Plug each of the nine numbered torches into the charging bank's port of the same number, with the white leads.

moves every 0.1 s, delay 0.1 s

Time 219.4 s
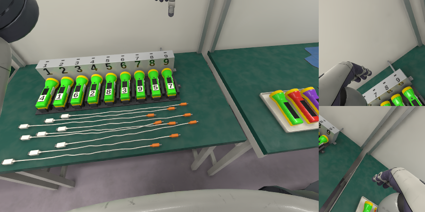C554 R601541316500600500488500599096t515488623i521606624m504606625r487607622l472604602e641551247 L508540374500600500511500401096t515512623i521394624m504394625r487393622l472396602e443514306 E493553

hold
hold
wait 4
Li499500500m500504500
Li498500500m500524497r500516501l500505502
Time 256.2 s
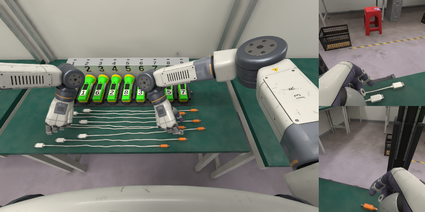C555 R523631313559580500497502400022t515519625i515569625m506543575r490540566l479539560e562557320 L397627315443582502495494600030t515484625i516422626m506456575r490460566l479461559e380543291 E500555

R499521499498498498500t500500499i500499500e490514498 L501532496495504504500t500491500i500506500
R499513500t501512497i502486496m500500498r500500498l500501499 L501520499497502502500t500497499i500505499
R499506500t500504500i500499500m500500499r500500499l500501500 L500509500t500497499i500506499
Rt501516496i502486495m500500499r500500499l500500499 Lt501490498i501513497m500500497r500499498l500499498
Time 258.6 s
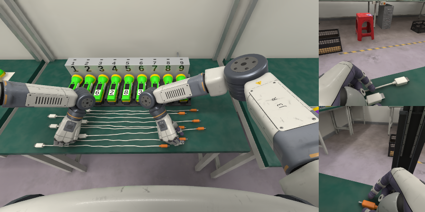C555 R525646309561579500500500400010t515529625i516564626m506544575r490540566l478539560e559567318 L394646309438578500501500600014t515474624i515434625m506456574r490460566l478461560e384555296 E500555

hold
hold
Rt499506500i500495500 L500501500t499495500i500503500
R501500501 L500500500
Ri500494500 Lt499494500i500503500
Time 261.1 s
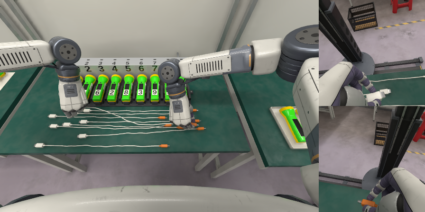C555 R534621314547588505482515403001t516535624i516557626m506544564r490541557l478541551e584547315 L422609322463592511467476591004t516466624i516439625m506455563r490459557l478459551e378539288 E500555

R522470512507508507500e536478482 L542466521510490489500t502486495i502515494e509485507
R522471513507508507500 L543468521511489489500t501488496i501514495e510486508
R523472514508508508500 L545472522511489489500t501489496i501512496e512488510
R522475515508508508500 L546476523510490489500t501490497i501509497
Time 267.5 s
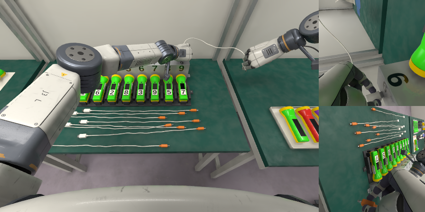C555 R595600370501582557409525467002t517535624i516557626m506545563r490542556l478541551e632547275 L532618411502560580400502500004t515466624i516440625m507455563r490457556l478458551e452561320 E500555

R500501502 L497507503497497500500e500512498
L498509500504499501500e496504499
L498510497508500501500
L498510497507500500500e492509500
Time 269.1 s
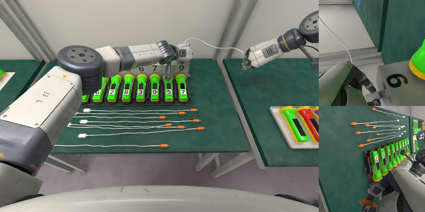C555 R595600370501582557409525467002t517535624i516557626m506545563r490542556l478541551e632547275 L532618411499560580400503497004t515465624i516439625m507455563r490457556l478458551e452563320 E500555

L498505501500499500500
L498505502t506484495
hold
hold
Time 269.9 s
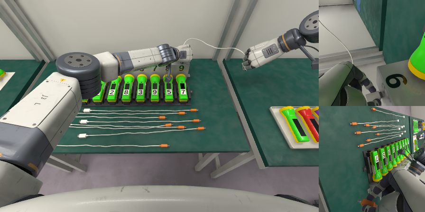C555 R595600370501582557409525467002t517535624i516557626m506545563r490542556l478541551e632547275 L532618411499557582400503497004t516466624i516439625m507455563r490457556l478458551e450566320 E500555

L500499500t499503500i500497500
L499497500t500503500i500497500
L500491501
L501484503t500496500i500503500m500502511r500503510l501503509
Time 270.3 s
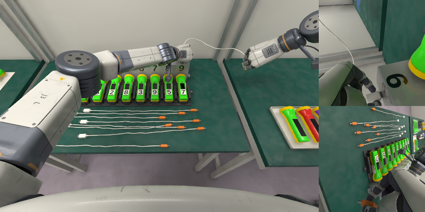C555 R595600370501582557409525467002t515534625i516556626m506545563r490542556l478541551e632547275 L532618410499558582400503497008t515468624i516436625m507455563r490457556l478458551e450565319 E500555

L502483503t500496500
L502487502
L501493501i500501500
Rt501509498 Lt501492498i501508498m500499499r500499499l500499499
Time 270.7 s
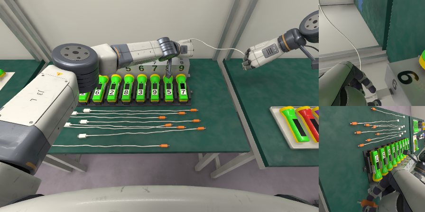C555 R595600370501582557409525467002t515534625i516556626m506545563r490542556l478541551e632547275 L532612412499557582400503497004t515466624i516438625m507457573r490460565l479461559e450560320 E500555

Lt501486495i502513495m500500497r500500497l501500497
Lt500498501i500503501m500500501r500500501l500500501
Lt499502502i499498502l500500501
L500501500t500501500i500499500m500500502r500500502
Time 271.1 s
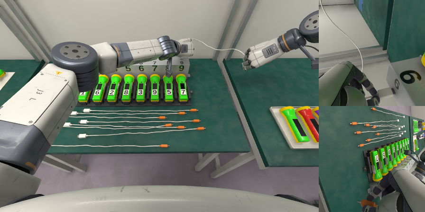C555 R595600370501582557409525467002t516534625i516556626m506545563r490542556l478541551e632547275 L532612412499558582400503497000t516460623i517444624m507457572r490460564l479461558e450560320 E500555

L499503500t500491497i501508497m500500497r500500497l500499498
L499504500t501489496i502510496r500500497l501500497
L498505500t501492498i501507498r500500497l501500497
L498506499t501492498i501509498m500500497r500500497l501499498
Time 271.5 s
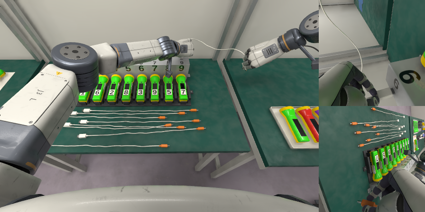C555 R595600370501582557409525467002t516534625i516556626m506545563r490542556l478541551e632547275 L532612412499557582400503497000t515459623i516445624m507457572r490460564l479461558e450560320 E500555

L498507500t502490497i502510497m500500497l501500498
Lt502489496i502512496m500500497r500500497l500500498
Lt503487495i503515494m500500497r500500497l500500498
L499506500t503486495m500500497l500500498
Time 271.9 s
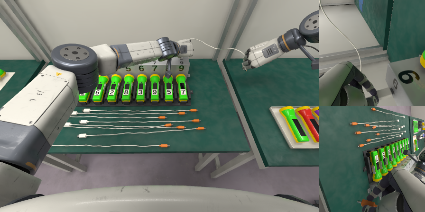C555 R595600370501582557409525467002t516534625i516556626m506545563r490542556l478541551e632547275 L532612412500557582400503497000t514458623i516444625m507457568r490460561l479460555e450561320 E500555

Rt502509497 Lm500500497r500499497l500499498
Lm500500497l500499498
Li502516493m500499498
Lm500499498r500499499l500499499
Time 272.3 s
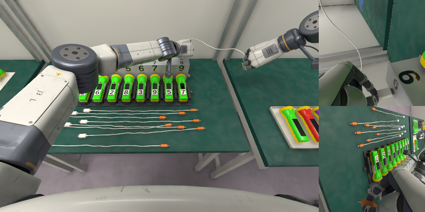C555 R595600370501582557409525467002t516534625i516557626m506545563r490542556l478541551e632547275 L532612412500557582400503497000t514457623i517444625m507456565r490459557l479460552e450561320 E500555

Lm500499499
Lr499499499l500499499
Lr499499499
Lr499498499
L498506501
L497508501
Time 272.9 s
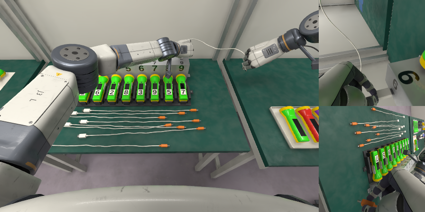C555 R595600370501582557409525467002t517534625i516557626m506545563r490542556l478541551e632547275 L532612412500557582400503497000t514457623i516444625m507455563r490458556l478458551e450561320 E500555

L496511501
L495514501
L495515501
hold
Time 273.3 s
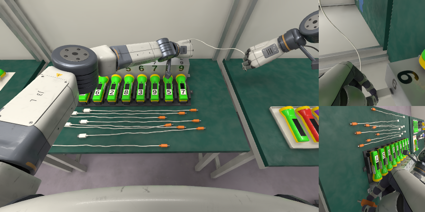C555 R595600370501582557409525467002t517534625i516557626m506545563r490542556l478541551e632547276 L532613412500556583400504498000t513456623i516443625m507455563r490457556l478458551e449562321 E500555

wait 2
L497512502
L496513502
L496515502
L495517502
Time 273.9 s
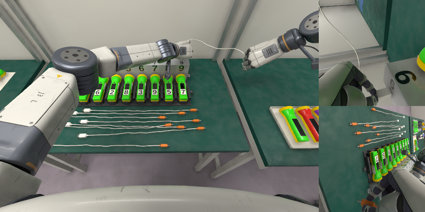C555 R595600370501582557409525467002t517534625i516556626m506545563r490542556l478541551e632548276 L531614412500556583400504498000t513456623i516443625m507455563r490457556l478458551e449563321 E500555

hold
hold
hold
R497502504 L497511502498499501500t504490496i503515495r500500501l500500501
R493503504500501501500 L498505501499500501500t502500499i501506498m500502503r500501502l500500503
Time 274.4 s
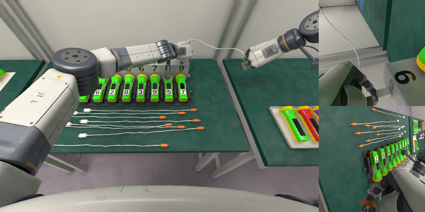C555 R595600370501582557409525467002t517534625i516557626m506545563r490542556l478541551e632548276 L531614412501556583400504498000t513456623i516443625m507455563r490457556l478458551e449563321 E500555

R486503505 L499502501500500500500t502510501i500496500m499500506r500502505l500501505
R479503504500501501500t500508498 L499500500t502514501i499492500m499501507r500502508l501502504
R470502504501501501500 L499498496t502514501i499491500l501501503
R465502504501501502500 L499494490t501510501i499491501m500500502r500501505
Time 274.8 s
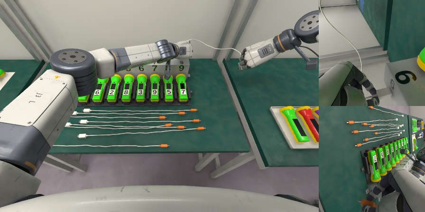C555 R590601370501582557408524468002t517534625i516556626m506545563r490542556l478541551e631548276 L531613411501556583400505498000t515463624i516442625m506456568r490459561l478459555e447564320 E500555

R460502505501501502500e492498512 L498488481499501501500t500503500m500500502r500500502l500500502
R457503505501502503500e491498514 L494482473499502502500i500499500m500500502r500500502
R456503505502502502500e489497516 L482481467496504504500i500502500m500500502l500500502
R456503505502502502500e488498516 L468485464492507507500t500499500m500500502
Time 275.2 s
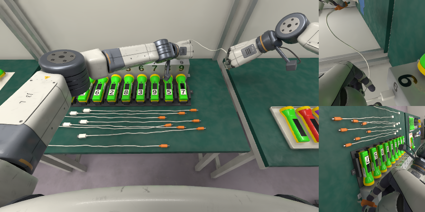C555 R575602372500581558407522470002t516534625i516556626m506545563r490542556l478541551e628547281 L530609404501557582400503499012t515472624i515433625m506457572r490459566l478460557e440564320 E500555

R456503505502501502500e487498518 L457489465489509510500m500500502l501500501e456453497
R456504505501501503500 L453492467487510511500l501501501
R457503505501502503500 L452493470487510512500
R456503505501502503500 L452494470487510511500
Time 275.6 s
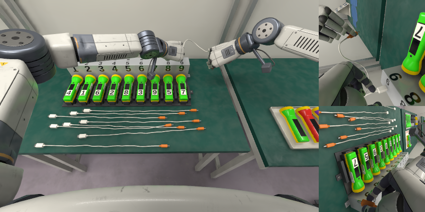C555 R558603375499580560406520472002t516534625i516556626m506545563r490542556l478541551e624547288 L516605391502566575401492510010t515471624i515435625m506457574r490459566l479460559e423549318 E500555

R456503505502502502500e481497520 L452494469488509510500
R456504505502502502500e479496521 L452494469490508508500
R456504505502502503500e479497520 L451493469492507507500
R456506504502502504500e478497519 L451493469494505505500t500501500i500499500
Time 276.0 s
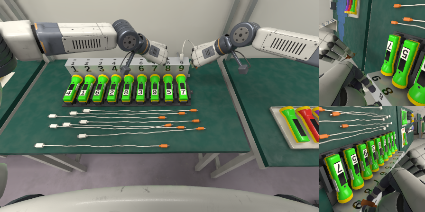C555 R541604377499579561405517476002t516534625i516556626m506545563r490542556l478541551e616546296 L497603379501576565405481524010t515471624i515436625m506457574r490460567l479461559e408541312 E500555

R457508503503503504500e478498518 L452494468495503504500
R458510503504504504500e478500517 L452496468
R457510503505505505500e476496517 L451493469t500501500
R458514501506506505500t500510497i502490496e474497517 L451495469t500501500i500499500
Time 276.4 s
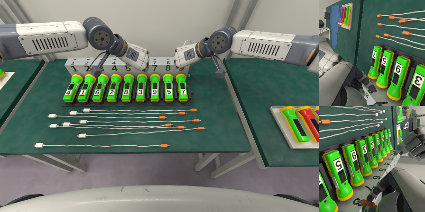C555 R524607379497577564403513480002t516534625i516556626m506545563r490542556l478541551e608546303 L479600366500580560407478530011t515472624i516435626m506457574r490460567l479461559e392539302 E500555

R458515500506506506500t500512496i502489495l500501500e474502516 L452495468
R458515500506506507500t500509498i501492497m500500499e478519514 L453495469t500501500i500498500
R461518500506506507500 L458495472i499499500
R465520501507506507500t500510497i501491497 L465496477
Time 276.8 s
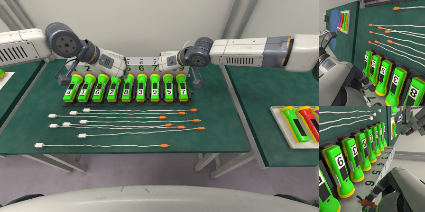C555 R508612379497571570401507488002t516534625i516556625m506545563r490543556l478542551e598547309 L460598354500580560407478529013t515473624i516434625m506457574r490460567l479461559e376540285 E500555

R474522504507506506500t501512497i502488496 L476497484
R483525506506506506500t501513496i502486495 L484499490
R492525507505505505500t501515495i503484494 L492499495
R498524506504504503500t501517494i503483493
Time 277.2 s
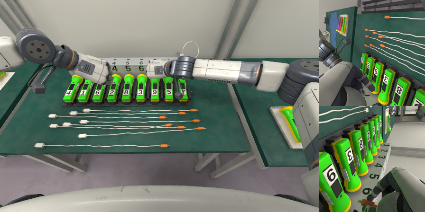C555 R496620381497565576400499496002t516534625i516556625m506545563r490543556l478542551e592567310 L449597347500580560407478529013t515473624i515433626m506457574r490460567l479461559e368542274 E500555

R500517504503502502500t501515495i503485494
R500512502t500509497i501490496r500501499
R500505502501500501500t500508498i501491497
hold
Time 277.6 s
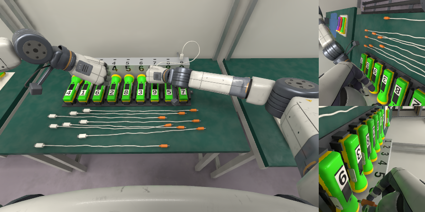C555 R496628383498562578400496500001t516534625i516556625m506545563r490543556l478542551e591578308 L448597347500580560407478530013t515473624i515433626m506457574r490460567l479461559e368543273 E500555

Rt501509497
hold
hold
R500502499501501499500
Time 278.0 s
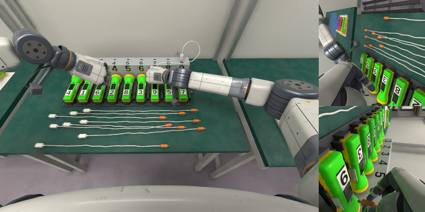C555 R496628383497562578400496500002t516534625i516556625m506545563r490543556l478542551e591578308 L448597347500580560407478530013t515473624i515433626m506457574r490460567l479461559e368543273 E500555

R500503497502501498500
R500505496504500497500
R500506496504500497500
R500508497503500498500
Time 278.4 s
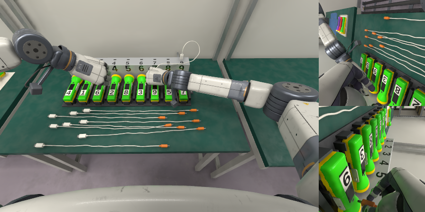C555 R496629382499560580400498501002t516534625i516556625m506545563r490543556l478542551e590581307 L448597347500580560407478530013t515473624i515433626m506457574r490460567l479461559e368543273 E500555

R500507499
R501506500
R501504500499500501500
R501503501
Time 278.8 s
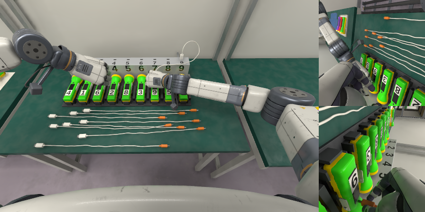C555 R496632381500558582400500501002t516534625i516556625m506545563r490543556l478542551e590584305 L448597347500580560407478530013t515473624i515433626m506457574r490460567l479461559e368543273 E500555

R502503501499500501500
R501503501499500501500t501510497i502489496
R501503501t501512496i502487495
Rt501514496i502486495
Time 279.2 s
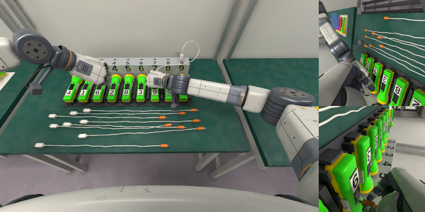C555 R496632382499559581400498500002t516534624i516556625m506545563r490543556l478542551e590584305 L448597347500580560407478530013t515473624i515433626m506457574r490460567l479461559e368543273 E500555

Rt502516495i503484494
Rt502518494i503483492
Ri503481492
hold
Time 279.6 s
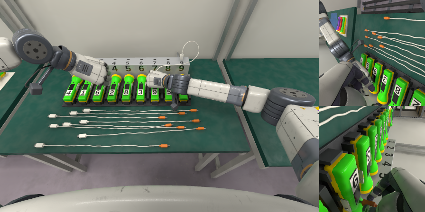C555 R496632382499559581400498500001t516535624i516556625m506545563r490543556l478542551e590584305 L448597347500580560407478530013t515473624i515433626m506457574r490460567l479461559e368543273 E500555

hold
R502503502497500500500
R502504503494500501500
R502504504492500501500
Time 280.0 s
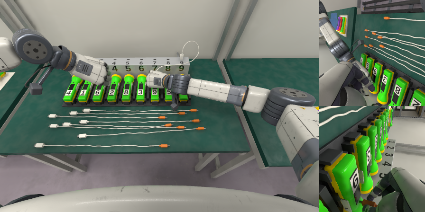C555 R496632382499560580400497500001t516535624i516556625m506545563r490543556l478542551e590583306 L448597347500580560407478530013t515473624i515433626m506457574r490460567l479461559e368543273 E500555

R502505503492500501500
R502506502496500501500
R502506501501501500500
R502507499505501500500
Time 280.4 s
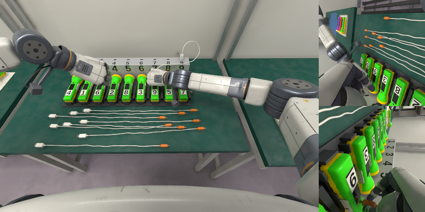C555 R496632383497566575400495500001t515535624i516556625m506545563r490543556l478542551e590578308 L448597347500580560407478529013t515473624i515433626m506457574r490460567l479461559e368543273 E500555

R502507498507501500500
R502507499504500500500
R502506501499500499500
Rt504518494
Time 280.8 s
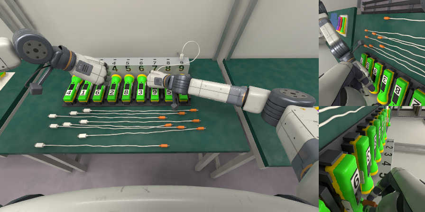C555 R496633382497560580400495500001t515535624i516556625m506545563r490543556l478542551e591585305 L448597347500580560407478530013t515473624i515433626m506457574r490460567l479461559e368543273 E500555

hold
hold
hold
R501503501
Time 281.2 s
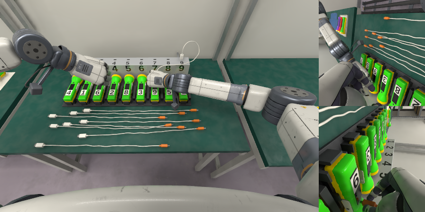C555 R496633382497561579400495500001t516535624i516556625m506545563r490543556l478542551e591583306 L448597347500580560407478529013t515473624i515433626m506457574r490460567l479461559e368543273 E500555

R501501500t503513496i503486495
R500500500t501504499i501495499
R500499500t499499500i499501500
Rt499497500i499503500
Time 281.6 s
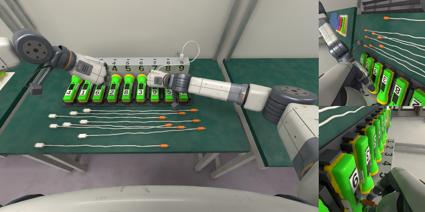C555 R496632382498561579400496500002t517535625i517557626m506545563r490543556l478542551e591582306 L448597347500580560407478530013t515473624i515433626m506457574r490460567l479461559e368543273 E500555

R500498500t499495500i499505500
R500492502
R500486504t499507500i500494500m500498512r500497511l501497509
R500486505t499507500i500494500
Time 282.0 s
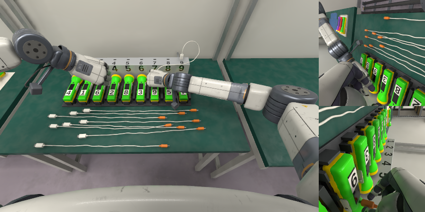C555 R496631382498562579400496501008t516530625i516561626m506545563r490543556l478542551e591582306 L448597347500580560407478530013t515473624i515433626m506457574r490460567l479461559e368543273 E500555

R500490503t500507500i501493500r500498509
R500494502t500504498i501495498
Rt501511496i502488496m500501499r500500498l500500499
Rt501514495i502485494m500500497r500500497l501500497
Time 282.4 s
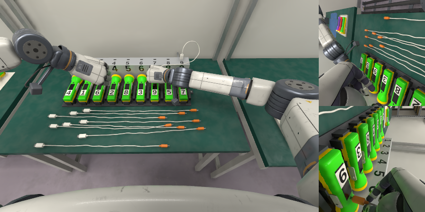C555 R497627383498562579400496501000t515537625i516554626m506543574r490540566l478539560e591578307 L448597347500580560407478530013t515473624i515433626m506457574r490460567l479461559e368543273 E500555

R499500500t500507498i501493498
Rm500500497r500500497l501501497
R500501500m500500497r500500497
R500501500m500500497l500500498
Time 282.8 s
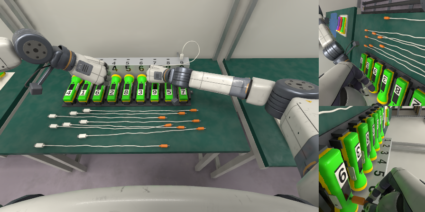C555 R496627383498562579400496501000t516540624i517550624m506543572r490540563l479539557e591578308 L448597347500580560407478530013t515473624i515433626m506457574r490460567l479461559e368543273 E500555

Rm500500497r500500497l500500498
Rm500500497l500500498
Rm500500497r500501497l500501498
Rm500500497l500501498
R501502500m500501498
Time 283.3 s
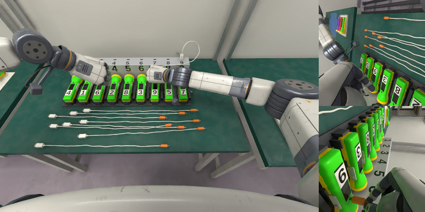C555 R496627383498562579400496501000t516539624i517550624m507543566r490541558l478540553e591578308 L448597347500580560407478530013t515473624i515433626m506457574r490460567l479461559e368543273 E500555

R501505500m500501498r500501499l500501499
R502509500
R503512500t501508498i501493498r500501499
R504515501t501509497i501492497r500501499l500500499
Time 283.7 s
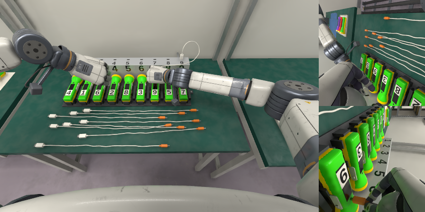C555 R496628384497561579400495500000t514540623i517550625m507544564r490542557l478541552e591579308 L448597347500580560407478529013t515473624i515433626m506457574r490460567l479461559e368543273 E500555

R504517501t502510497i502489496m500501499
R504518501t503512496i503486494
R504518501t503513495i503485493
Rt503514495i503484493
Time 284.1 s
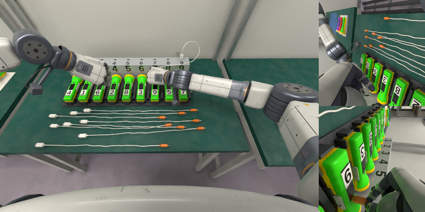C555 R497629384497560580400495500000t515542623i518551625m507545563r490542556l478541551e591581307 L448597347500580560407478529013t515473624i515433626m506457574r490460567l479461559e368543273 E500555

hold
Rr500501499
R503513500t503513495
R502508500499501499500t503507497i502491496m500500502r500500502l501500501 L499502502
R501504500t502496500i500503499m500498507r500497504l501499503 L498502501498501501500
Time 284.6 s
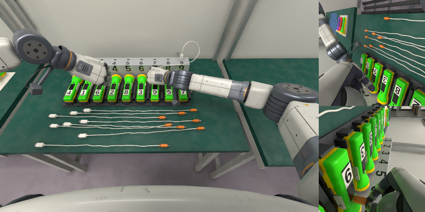C555 R497629384497560580400495500000t513542623i517551625m507545563r490543556l478541551e591581307 L448597347500580560407478529013t515473624i515433626m506457574r490460567l479461559e368543274 E500555

R501502500500500500500t502488501i499512500m500499507r500499506l501498507 L496503499497502502500
R500499499t502486502i498514501r500499504l500499505 L495503496496504504500
R500496494t501487501i498514501m500500502r500500503l500499503 L493504493495505505500
R500492489t500495501i499510501m500500502r500500502l500500502 L491505491494506506500
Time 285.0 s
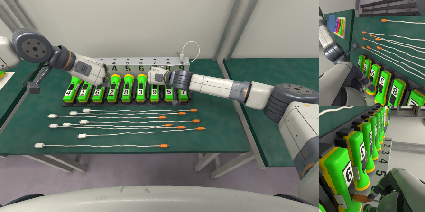C555 R497629383497560580400495500004t515533624i516560625m507544570r490541561l479540556e591581306 L447598345499582557408476533013t515473624i515433626m506457574r490460567l479461559e368543273 E500555

R502485479499499499500t500499500i500503500m500500502 L489507490493507507500
R505480471498498498500t500502500i500499500m500500502r500500502l500500502 L488508488492508508500
R513479468495494494500i500496500m500500502e522464501 L488508488491508508500
R520484469491491490500r500500502e522444505 L488508488491507508500
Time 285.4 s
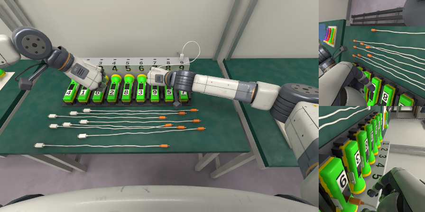C555 R498624376497561579400496499013t515528624i515568625m507544572r490541564l478539558e596579305 L443600341497587550414472543013t515473624i515433626m506457574r490460567l479461559e369542274 E500555

R525487473489488487500r500499501l501500501 L487508488491507508500e504494506
R525491475488488487500m499500501r500499501 L487508488491508508500
R526491477488488487500 L487508489491508508500
R526491478488488487500 L488509489491508508500
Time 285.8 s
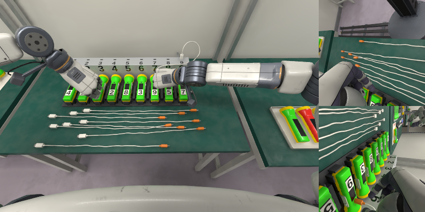C555 R506619364496571570402509485010t515529624i515564626m507544573r490540565l479539560e603556306 L437604336492591540423469555013t515473624i515433626m506457574r490460567l479461559e370541276 E500555

R526491478488488487500 L489509489492507508500
R525491478487488487500 L489509489492508508500
R524491477487487487500 L490509490491508509500
R523491477487487487500 L490509491491508509500
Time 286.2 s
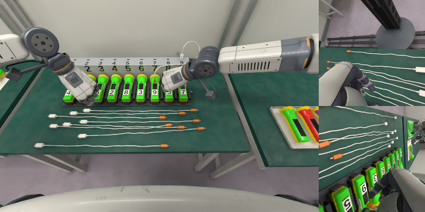C555 R516616355499581558408522467010t515529624i515564626m506544574r490540566l479539560e605539304 L433607332485594531432468566013t515473624i515433626m506457574r490460567l479461559e371540278 E500555

R523492478488487487500 L491509491491507508500
R523493479488487487500 L491510491491508508500
R521495480488487487500 L492510491491508508500
R519497482488488487500 L492510493492508508500
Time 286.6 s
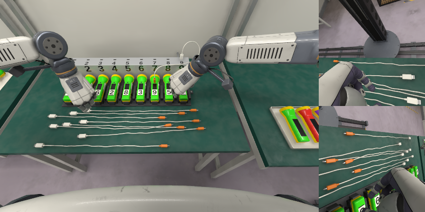C555 R525613345504589545420530448010t515529624i515564626m506544574r490540566l479539560e607536302 L429611327478595521444470577013t515473624i515433626m506457574r490460567l479461559e374540282 E500555

R517500484488488487500 L493510494492507508500
R516502485488488487500 L494511494491507508500
R515504486488488487500 L494511494491508508500
R513506487488488487500e482496511 L495511494492508508500e514499516
